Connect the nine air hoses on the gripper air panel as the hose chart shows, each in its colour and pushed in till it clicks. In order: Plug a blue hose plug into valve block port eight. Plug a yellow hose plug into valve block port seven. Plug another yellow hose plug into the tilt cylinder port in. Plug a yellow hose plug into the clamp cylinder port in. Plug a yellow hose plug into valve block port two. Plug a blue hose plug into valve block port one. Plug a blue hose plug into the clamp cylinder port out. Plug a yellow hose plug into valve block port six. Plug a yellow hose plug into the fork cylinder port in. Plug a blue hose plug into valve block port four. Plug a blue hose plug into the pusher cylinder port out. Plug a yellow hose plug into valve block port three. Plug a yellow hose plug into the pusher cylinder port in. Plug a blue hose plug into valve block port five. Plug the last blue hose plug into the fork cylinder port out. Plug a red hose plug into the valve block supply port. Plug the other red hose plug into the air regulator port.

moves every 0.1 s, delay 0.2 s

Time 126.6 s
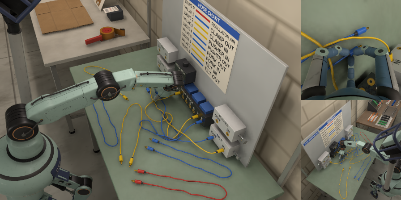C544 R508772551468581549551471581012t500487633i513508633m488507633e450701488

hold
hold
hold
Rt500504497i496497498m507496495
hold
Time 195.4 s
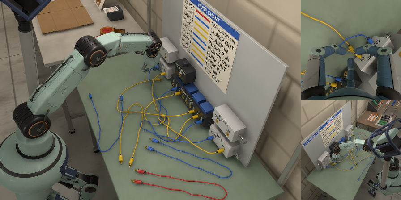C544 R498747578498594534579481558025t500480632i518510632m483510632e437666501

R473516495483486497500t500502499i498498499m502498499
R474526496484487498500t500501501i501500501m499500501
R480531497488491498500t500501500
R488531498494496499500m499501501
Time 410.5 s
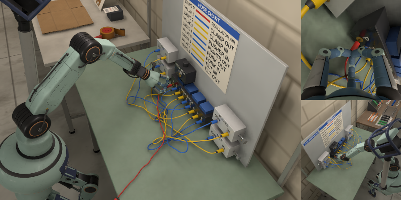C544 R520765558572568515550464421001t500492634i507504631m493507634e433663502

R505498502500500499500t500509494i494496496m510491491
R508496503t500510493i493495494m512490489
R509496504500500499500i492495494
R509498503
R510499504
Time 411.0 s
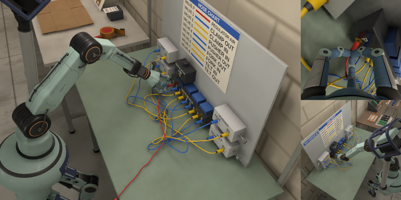C544 R521764559572568515550464421001t500493634i506504630m493508634e433663502

R511500504
R511501503
R509499503
R510500503
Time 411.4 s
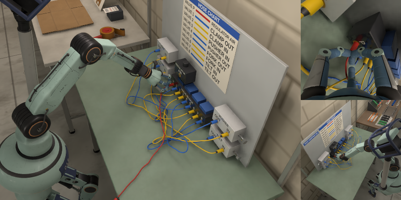C544 R523764559572568514550463421001t500492633i506504630m492508634e433664503

hold
hold
R505500501i494496495
R501500499t500506495i497498497m509493492
R500500499t500498497i504502500m500497496
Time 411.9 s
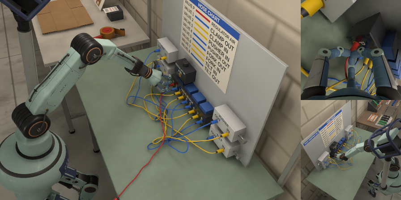C544 R523763560572568514550463421001t500492633i505504630m491507634e434664503

R500500499t500492499i509504502m494501498
R498498498t500491500i509505503m493502499
R495495498t500492501m492502501
R492489497t500497500
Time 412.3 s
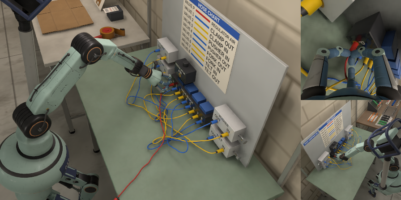C544 R523763559573567514550463421005t500489632i508505630m491507632e433663502

R490484495t500497499i504502500m496502500
R486477489t500498500
R483473482500499500500m499501500
R480473471500497500500
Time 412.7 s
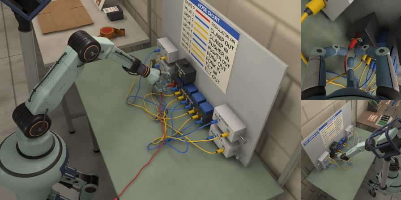C544 R520759558573567515550463421020t500482633i515509633m484509633e431659500

R478475460499495501500
R479480452498494503500
R480485449498494504500
R481489447498494504500
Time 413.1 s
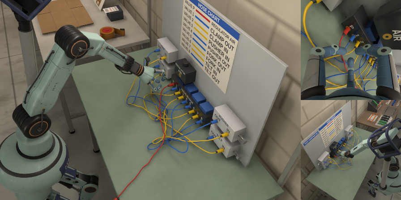C544 R511748546572567518553463424024t500480633i517510632m482510633e422647488

R482492445498494504500
R483495444497495504500
R483497444497496505500
R484499443497497506500
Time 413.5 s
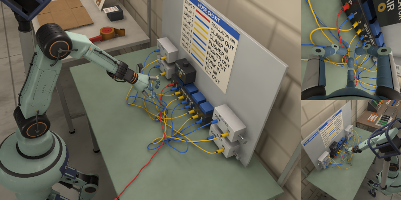C544 R503742523567571523562464430024t500480633i518510632m483510633e411636472

R485501442496497506500
R486504445495498506500
R487506448495499507500
R488506448495499507500
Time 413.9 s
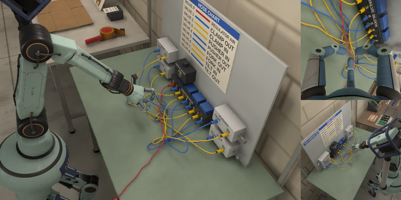C544 R496740499560577523569466436024t500480633i518510632m483510633e400631462

R488507448495500508500
R488508448494501509500
R489508449494501509500
R489509448494501510500
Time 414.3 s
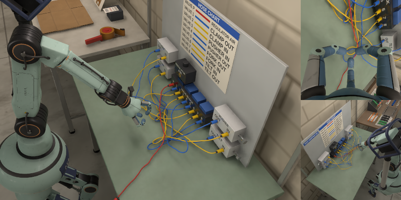C544 R490742477552584519573468439024t500480633i518510632m483510633e395630459

R490510447494501512500
R490511449493501512500
R491511449493501513500
R491514449494501514500
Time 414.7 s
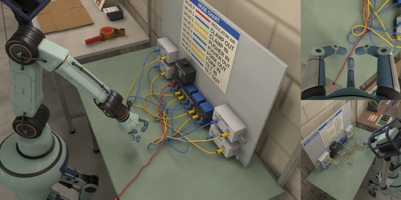C544 R485745455539591511577475441024t500480633i518510632m483510633e397630457

R491516450495502514500
R492519452495502514500
R492521453496502514500
R493523461497503512500
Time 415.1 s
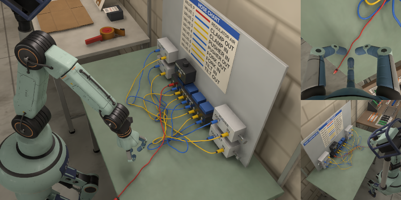C544 R480751433521598504580485442024t500480633i518510632m483510633e405633453

R495523470498503509500
R497520482499502506500
R499517490500502504500
R500512495
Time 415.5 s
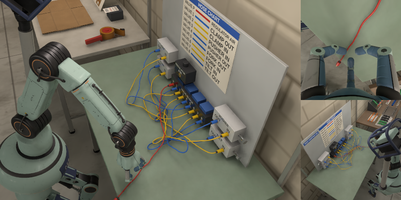C544 R477761417504600500579497439024t500480633i518510632m483510633e417639446

R500508498500500501500
hold
R500501500
hold
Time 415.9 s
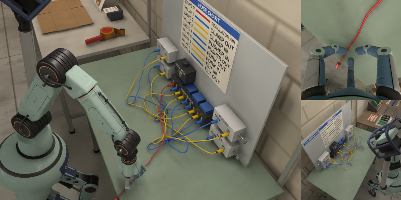C544 R476766414500600500579500438024t500480633i518510632m483510633e422642443

hold
R500501500500502500500
R500503500500504500500
R499505500500505500500
R499506500500505500500
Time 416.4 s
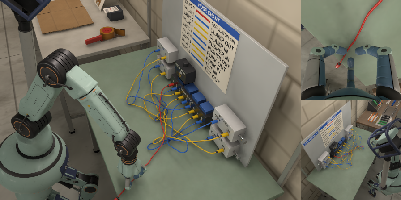C544 R476767414500600500578500437024t500480633i518510632m483510633e422642443

R500506500
R500506500
R500506500
R500505500
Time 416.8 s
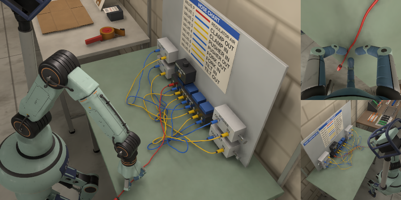C544 R476769414500600500574500433024t500480633i518510632m483510633e423643442

R500505500
R500506500
R500506500
R500506500
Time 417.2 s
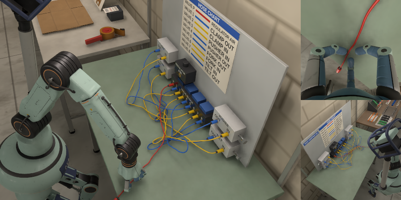C544 R476771414500600500574500433024t500480633i518510632m483510633e425644441

R500506500
R500505500
R500504500t500506500i496498500m504498500
R500500500t500505500
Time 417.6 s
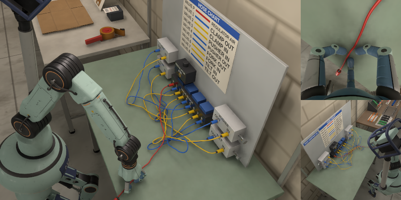C544 R476774414500600500574500433024t500480633i518510632m483510633e426645441

hold
Rt500504500i496498500m504498500
Ri496498500m504498500
Rt500504500i496498500m504498500
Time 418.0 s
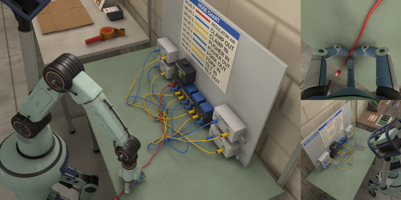C544 R476774414500600500574500433016t500485633i514508632m486508633e427646441

Rt500504500i496498500m504498500
Rt500504500i496498500m504497500
Rt500505500i496497500m504497500
R500501500t500505500i495497500m505497500
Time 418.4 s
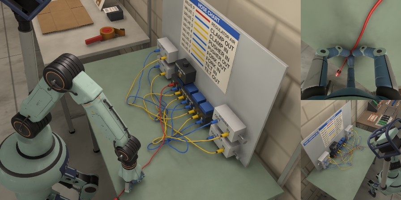C544 R476774414500600500574500433008t500489633i510506632m490506633e427645441

R500502500t500501499m505497499
Rt500503497i496497497m504498497
Rt500505497i495496496m506496496
Rt500506497i495497496
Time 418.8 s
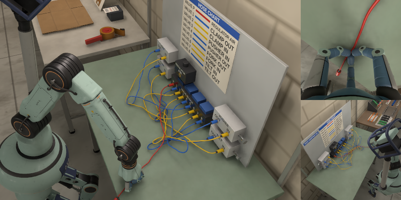C544 R476774414500600500574500433005t500491634i509506634m491505634e426645441

hold
hold
hold
hold
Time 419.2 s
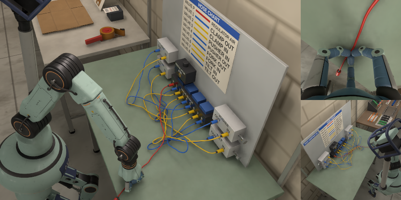C544 R476774414500600500574500433004t500491634i508505634m491505634e426645441

hold
hold
hold
hold
